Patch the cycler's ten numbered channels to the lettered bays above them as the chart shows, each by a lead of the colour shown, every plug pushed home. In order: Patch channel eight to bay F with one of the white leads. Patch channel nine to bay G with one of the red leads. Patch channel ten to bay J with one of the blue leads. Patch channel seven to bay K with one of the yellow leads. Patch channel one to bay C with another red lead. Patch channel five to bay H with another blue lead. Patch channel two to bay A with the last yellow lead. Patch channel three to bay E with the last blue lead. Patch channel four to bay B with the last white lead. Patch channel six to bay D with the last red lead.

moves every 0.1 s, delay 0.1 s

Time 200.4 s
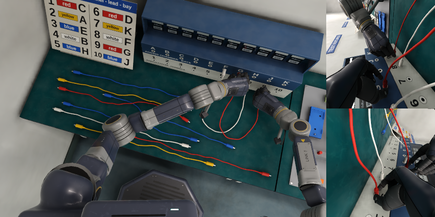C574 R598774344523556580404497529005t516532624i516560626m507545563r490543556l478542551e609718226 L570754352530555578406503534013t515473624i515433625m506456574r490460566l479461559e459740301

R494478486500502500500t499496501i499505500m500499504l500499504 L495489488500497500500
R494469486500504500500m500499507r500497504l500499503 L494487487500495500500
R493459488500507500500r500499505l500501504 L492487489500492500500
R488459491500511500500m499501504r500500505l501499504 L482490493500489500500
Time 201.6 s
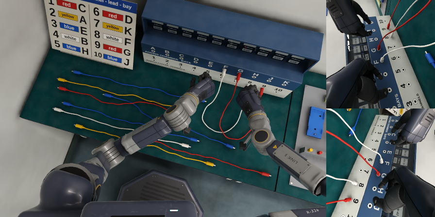C574 R580749335557556561429496570013t515527625i515567626m506543574r490540566l479539559e612673237 L529749351488556582402504483013t515472624i515433625m506456574r490460566l479461559e447755283

R476498500500515499500 L449505507500485501500
R476499501500514499500 L449506508500485500500
R476499502500514500500 L449506508501484500500
R476498503500515500500 L450506508501484501500
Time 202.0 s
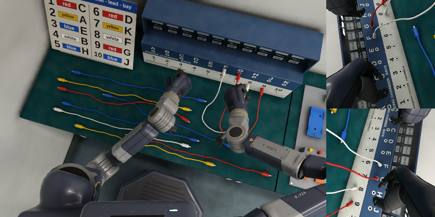C574 R570748335568556547446496584013t515527625i515567626m506543574r490540566l479539559e606674253 L507752355470556577408504461013t515472624i515433625m506456574r490460566l479461559e442759272

R476499503500515499500 L450506509500485501500
R475500504500515499500e471516536 L450506509500485500500
R475500505500515500500e468513534 L450506509500484500500
R475499505500515500500 L450507509500484500500
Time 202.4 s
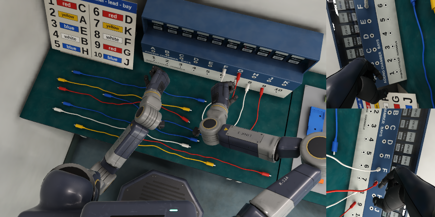C574 R560748337577556530466496594013t515527625i515567626m506543574r490540566l479539559e595681269 L484754359453556568419504441013t515472624i515433625m506456574r490460566l479461559e439761263

R475500505500515499500 L451507509500485500500
R476501505500515499500e463512525 L451508510500485500500
R477502506500514500500e461508522 L450508510500485500500
R478503506500514501500e463509518 L450508510500486500500
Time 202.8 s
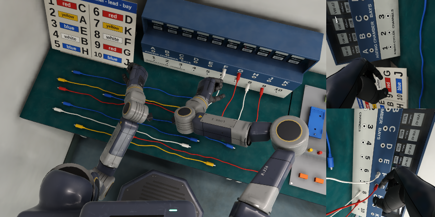C574 R550749339582556512488497599013t515527625i515567626m506543574r490540566l479539559e580687282 L462758364439557555435504424013t515472624i515433625m506456574r490460566l479461559e438762258

R479506505500513501500 L451507510500486500500
R481509504500512501500 L451509510500486500500
R483512503501511501500 L450510510499487499500
R485516503501511502500 L451511510499489498500
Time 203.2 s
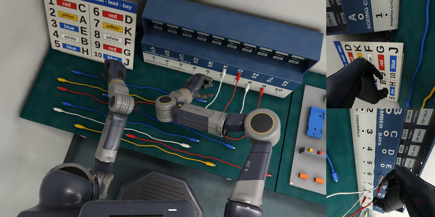C574 R541752341582557495508497600013t515527625i515567626m506543574r490540566l479539559e565692289 L439762369429557540453503412013t515472624i515433625m506456574r490460566l479461559e438762258

R488520503500510503500 L452512510499489498500
R491524502501508503500 L453514510499490497500
R494528500501505503500 L455515509499492497500
R497530499501503504500e490516498 L461514508500494497500e491498509
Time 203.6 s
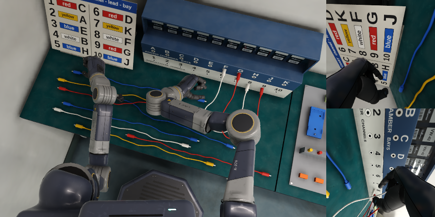C574 R536762342578560484522497597013t515527625i515567626m506543574r490540566l479539559e555700291 L418769374426561528468503405013t515472624i515433625m506456574r490460566l479461559e437761262

R501529499501502504500 L469512506500496497500
R502521499501501503500 L479508503500498497500
R501509498 L492503501
hold
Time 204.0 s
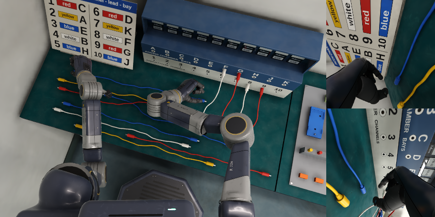C574 R536773342575564482525497597013t515527625i515567626m506543574r490540566l479539559e552707290 L406774377427564523473504404013t515472624i515433625m506456574r490460566l479461559e434761265

R501499499
hold
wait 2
R502500498 L502498499
hold
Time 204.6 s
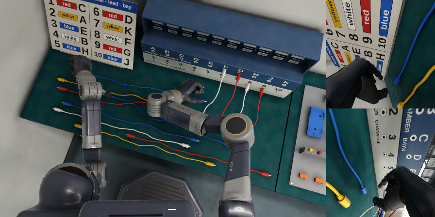C574 R536773342575564483525497597013t515527625i515567626m506543574r490540566l479539559e552707290 L406774377427564523473504404013t515472624i515433625m506456574r490460566l479461559e434760265

hold
hold
R501507498 L500508499
R501515498 L499516499
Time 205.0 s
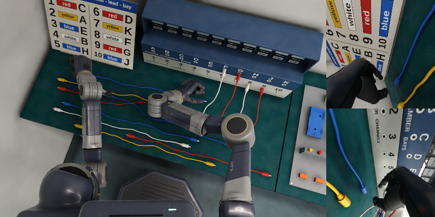C574 R536774342575564483525497597013t515527625i515567626m506543574r490540566l479539559e553707290 L406774377427564524473504404013t515472624i515433625m506456574r490460566l479461559e434760266

R501518498 L500518499499499500500
R500517499 L500516499
R501514499501501500500 L501514499
R501511498 L500510498
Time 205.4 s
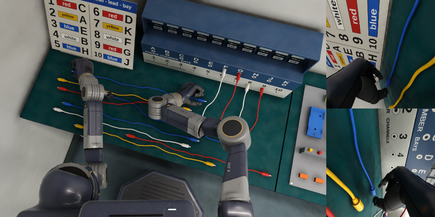C574 R536782342575564482525497597013t515527625i515567626m506543574r490540566l479539559e551712288 L406782377427565522474503404013t515472624i515433625m506456574r490460566l479461559e435761264

R500506499 L501505498
hold
hold
R501499498 L500499499
hold
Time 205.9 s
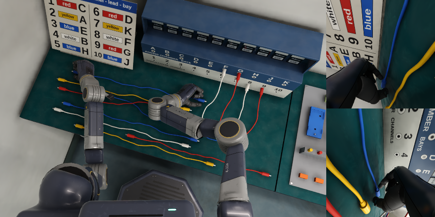C574 R536784342575564482526496597013t515527625i515567626m506543574r490540566l479539559e549714288 L406784377427565522473503404013t515472624i515433625m506456574r490460566l479461559e435761264

R501499499
hold
R500501499499500498500t500506500i501494500 L501500499501500503500t500495500i500505500
R499503499498500492500 L501502499503500509500
R499504499498500491500t500506500i501494500e478504500 L502504499503500509500t500495500i500506500
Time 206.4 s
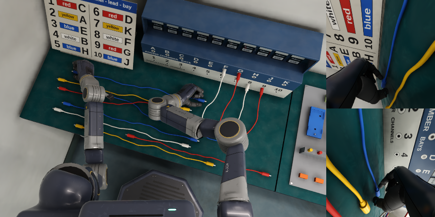C574 R536784342576563482526497597011t515528625i515566626m506543574r490540566l479539559e549714288 L406784377426563522473503404012t515472624i515434626m506456574r490460566l479461559e435761263

R500503499499500495500t501506500i500494500 L501503499501500505500t501495500i501506500
Rt501506500i500494500 L501502499t502495500i501506500
Rt501506500i501493500 Lt502495500i501507500
Rt502503499i501495499 Lt501495500i501508500
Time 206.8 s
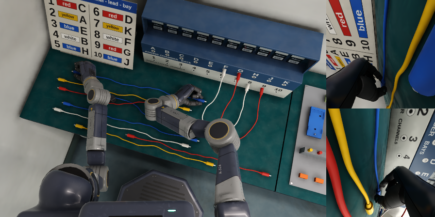C574 R536785342581555480526496597003t514534625i515560626m506544574r490540566l479539559e543715288 L406785377420556524473503404003t514466625i515439626m506456574r490460566l479461559e436761262

R501502498t502507497i502492497m500500499r500500499 Lt501497499i501505498
Rt502511496i502488495m500500497r500500497l500500498 Lt502492497i502509496m500500498r500500499l500500499
Rt502513496i502485495l501500497 Lt502488496i502513495m500500497r500500497l500500497
Rm500500497r500500497 Lt502488496i502514495
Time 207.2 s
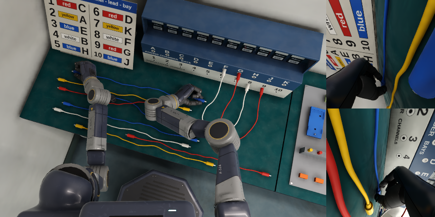C574 R536785342581555481526496597001t514536624i516559626m506544573r490540565l479539559e542715288 L406785377420555524473504404002t514465625i515441626m506456574r490460565l479461559e436761262

Rm500500497r500500497l501501497 Lm500500497r500500497
Rm500500497r500500497 Lm500500497r500500497l501499498
R500497497500499501500t502514495i503483493m500500497r500500497l500500498 L500497497t502486495i503518493m500500497l501499498
R499490496500498501500t502515495i503482493m500500497r500500497l500500498 L501490496500502499500t502485495m500500497r500500497l501499498
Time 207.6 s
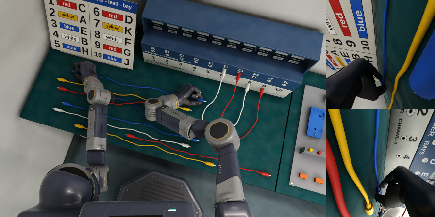C574 R536785342581555481526496597000t514536624i516559626m506544569r490540561l479540555e542715288 L406785377420555525473504404000t514464624i516441626m506456570r490460562l479460556e436761262

R497480493500495500500t502514495i503485494m500500497l500500498 L501480493500505500500t502487496i503516495m500500497r500499497l500500498
R494472485500491500500t502509497i502491497m500500497r500501498l500501498 L500472487500509500500t502491498i502510497m500500497l500500498
R492471475500488500500m500500497 L497470478500513500500t501493498i501508498m500500497r500499498l500500498
R490474465500484500500i501491497m500501498l500501499e523481502 L494474471500516500500t501491497i501509497m500500497l500499498
